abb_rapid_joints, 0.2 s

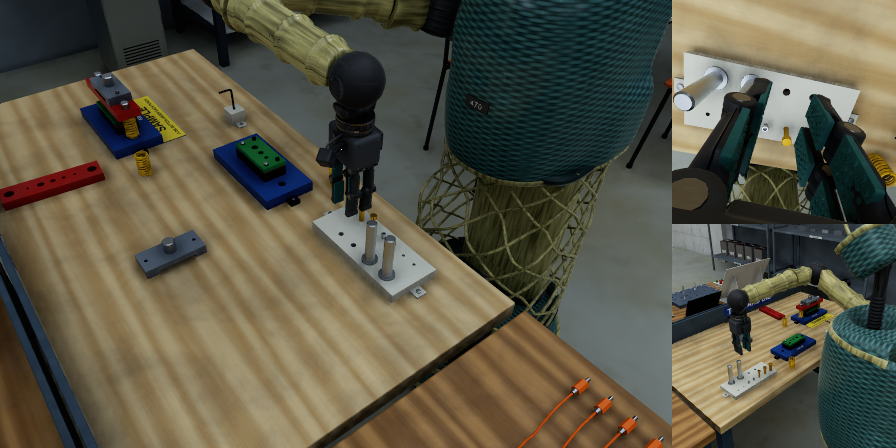R joints 103 28 87 114 -78 -89 95, 606 43 976, 0 -1 -100, -15 -99 1, 32. Torso joints 561. Base. Camera 1162 624 1632, -50 -56 -67, -75 66 1
MoveAbsJ [102.8,27.6,87.4,114.0,-78.4,-89.3,94.6], vmax, fine, tool0;
g_MoveTo 32.0;
Set_torso [560.8];
Set_base [0.0,0.0,0.0];

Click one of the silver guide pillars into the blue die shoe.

MoveAbsJ [102.7,24.5,87.5,111.6,-78.6,-88.7,95.8], vmax, fine, tool0;
